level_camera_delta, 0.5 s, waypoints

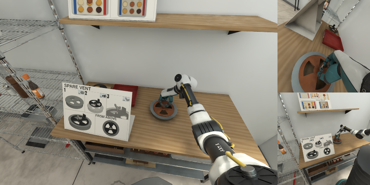R 174 626 555, -3 100 -7, -93 -1 37, 15, tips 19 26 124, 15 68 125, 6 43 74, -10 40 66, -22 39 60. Base. Camera 702, 0 68 73, 100 0 0

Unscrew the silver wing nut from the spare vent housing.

R499500499508459497485t496508498i501492498m500500495r500500495l501500495
